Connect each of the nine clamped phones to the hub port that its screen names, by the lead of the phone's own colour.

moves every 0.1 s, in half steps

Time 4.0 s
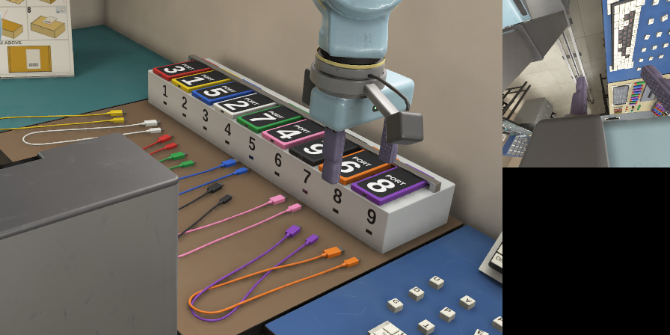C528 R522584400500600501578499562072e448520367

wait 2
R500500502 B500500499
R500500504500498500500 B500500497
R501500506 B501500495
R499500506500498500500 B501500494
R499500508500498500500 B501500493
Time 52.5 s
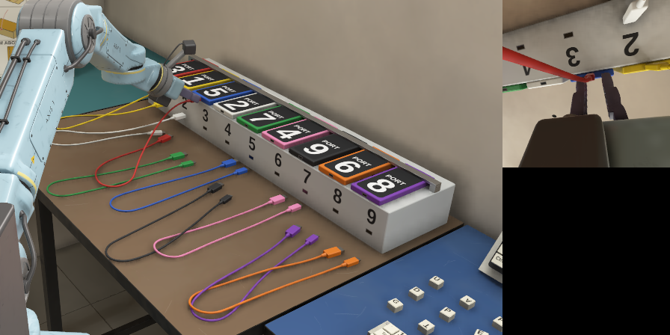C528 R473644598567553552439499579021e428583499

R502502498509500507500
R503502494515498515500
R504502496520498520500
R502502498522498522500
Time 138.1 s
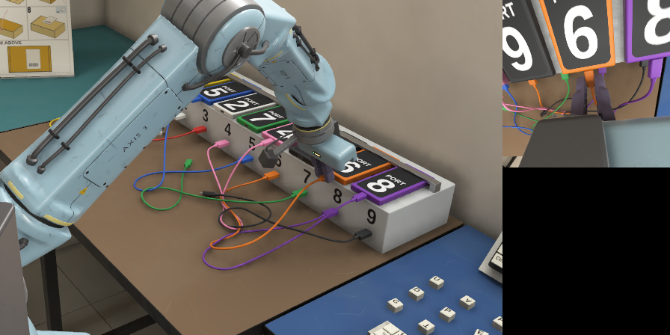C528 R536645520528593524563500423012e488559445

hold
hold
R500498498
R494488497
R488478495500498500500
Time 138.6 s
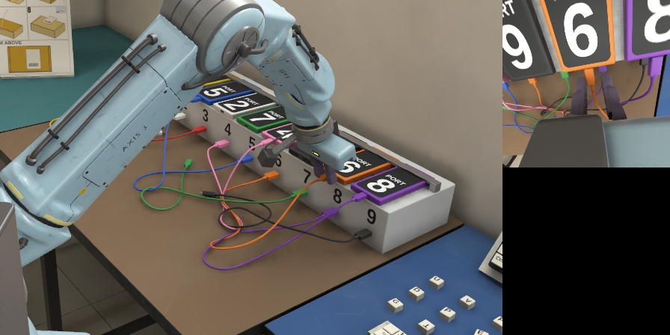C528 R535644519528593523563500422020e487559445

R480474496500488498500
R472480498500478500500
R470486505500470500500
R473496508498466500500
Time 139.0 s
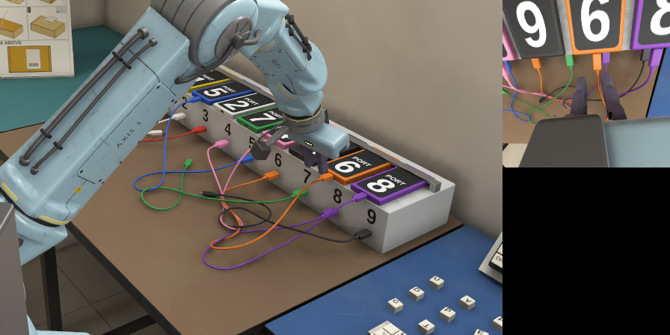C528 R530640519526593526571500430020e485555441

R471502511498466500500
R473502510498466500500
R473504508500464500500
R471508509500464500500
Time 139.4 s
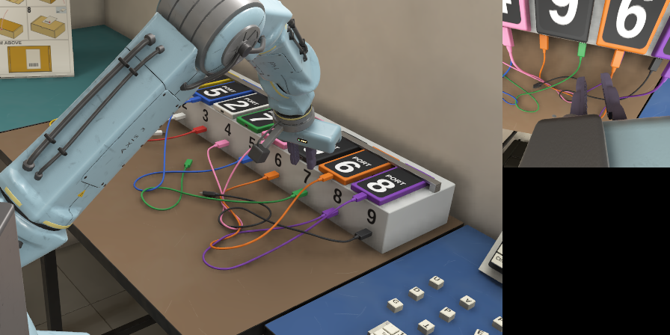C528 R523640521518593531589498454020e488556438

R471510509498466500500
R471510511498466500500
R473510510500466500500
R473510508500466498500e521518490
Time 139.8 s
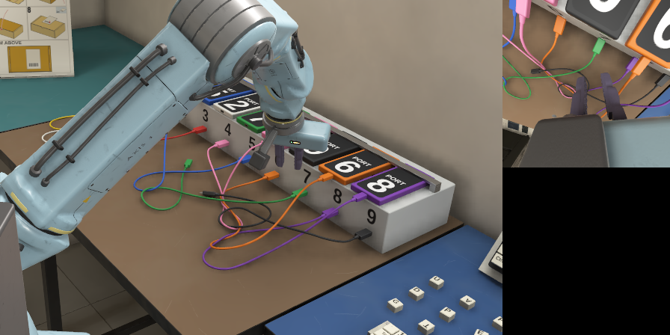C528 R517642523510594533598497479020e491559437

R471510509500464498500e522520494
R473512508498466500500
R473510508498466500500
R473510510500464500500
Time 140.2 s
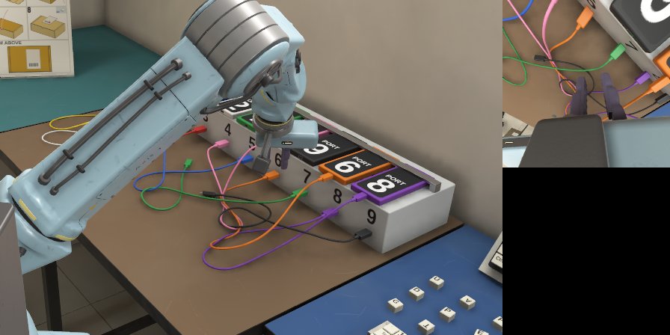C528 R511645525502594533600496505020e495563436

R473510508500466500500
R473512508498466500500
R472512506498466500500
R472510506500466500500
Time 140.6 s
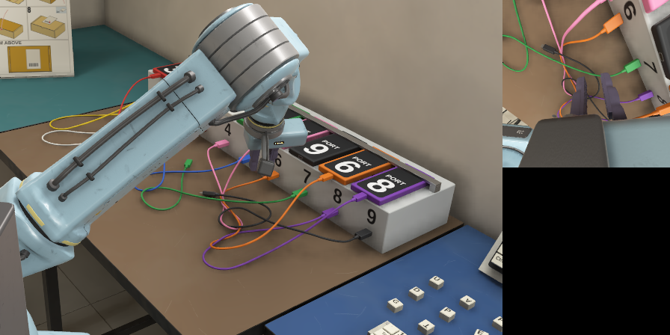C528 R505647527494595531595496531020e498567437

R470510507500466500500
R471510509498464500500
R473512508498464500500
R473510508500466498500
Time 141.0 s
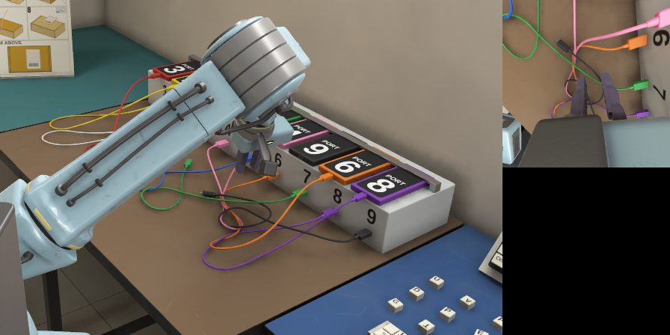C528 R500649528487595528585496552020e500571439

R472510506500466498500
R472510506498466500497e509524515
R472510506498466500497
R473512508498466500500
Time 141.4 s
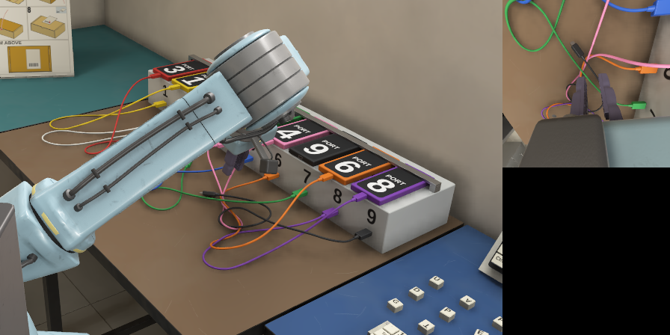C528 R493652530481596522566496575017e502575443

R473510508498466500500
R474512506498466500500
R472510506500466500500
R472510506500466500500
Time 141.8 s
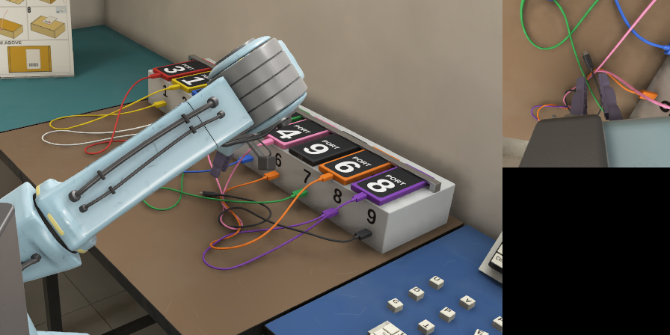C528 R488654532477596516548497588017e502579447

R476510506498468498500
R480508506498474498500
R488506503500486500500
hold
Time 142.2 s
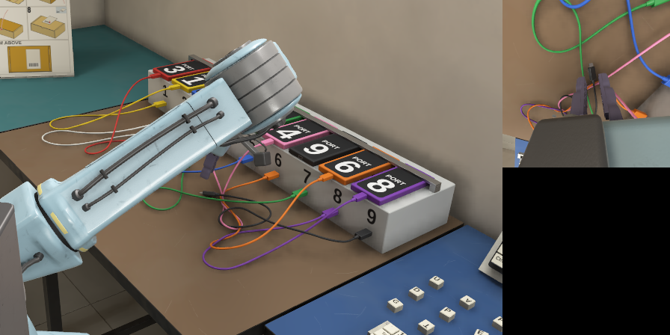C528 R483656533475596509528498596017e501581451

hold
R500500500500500500500
hold
R504506500494500495500
R508516497485500489503
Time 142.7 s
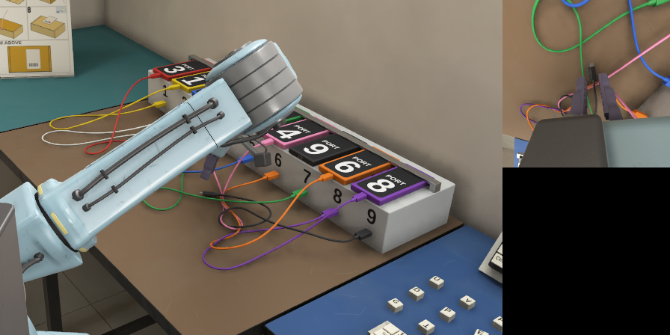C528 R483657533476597508527499596017e500581452

R508524499481502486503
R510530497481502486500
R506532497485500489500e488512529
R502530498491500493500e498516518
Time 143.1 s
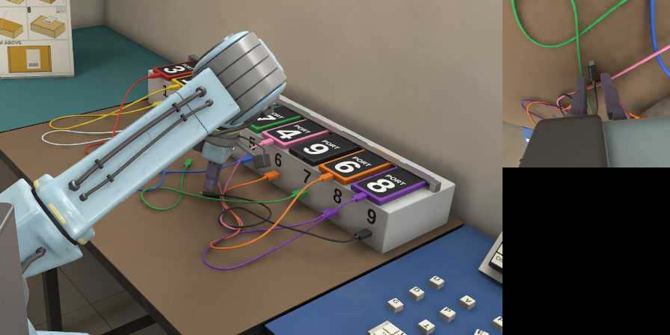C528 R485663532485599495528509595020e496582460

R500524498
R496520498500500498480
R498510502500500500500
hold
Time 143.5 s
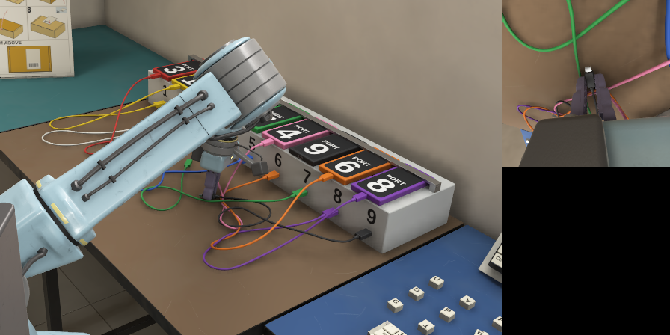C528 R485667532487599494529510595012e496584461

R500500502
hold
hold
R500488500
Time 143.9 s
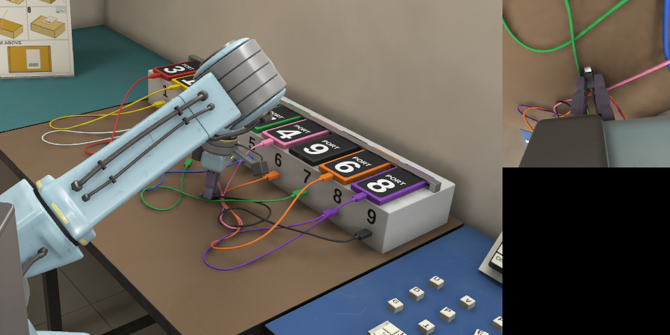C528 R485667533486599493529510595011e496584462

R500472500
R500454498500502500500
R502448498500506500500
R508460499500516498500
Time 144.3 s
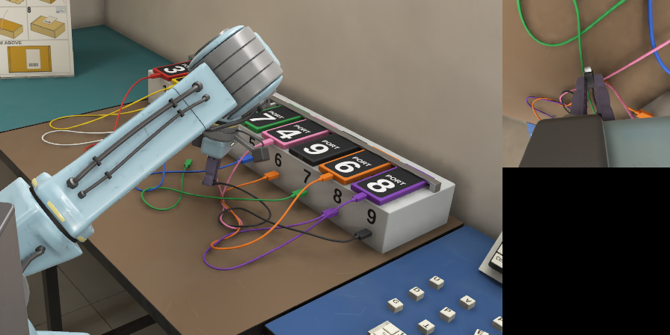C528 R485658532486599494531510595011e495579459

R514478501502528498500
R516490501502534500500
R516494499502534500500e509498485
R518496500502534498500
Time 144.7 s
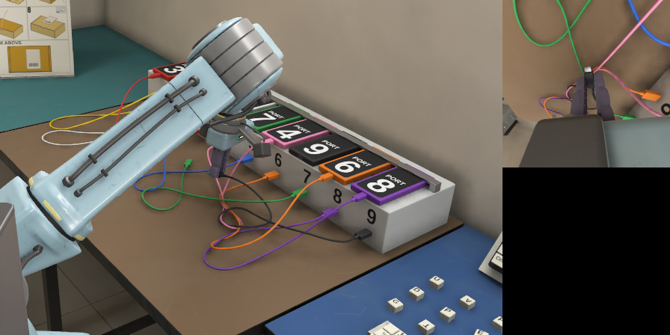C528 R487655532486599498549509587011e495576457

R518496500502536498500
R518496500504536498500
R518496500504534498500
R518496500502534498500
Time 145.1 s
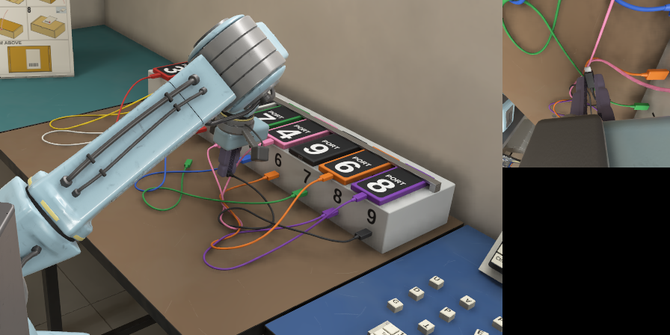C528 R492654532488599505573505568011e495574454

R518496500502534498500
R520496500502534498500
R518496500502534498500
R518496502504536498500e501492490
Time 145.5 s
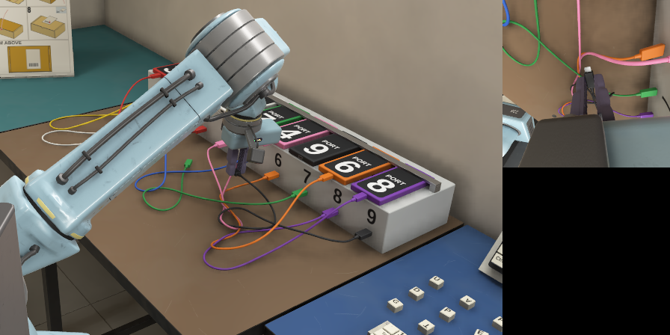C528 R496653532491599509588504547011e494572453

R518496500504534498500e501494490
R520496498502534498500e497492492
R518496498502534498500
R518496498502536498500
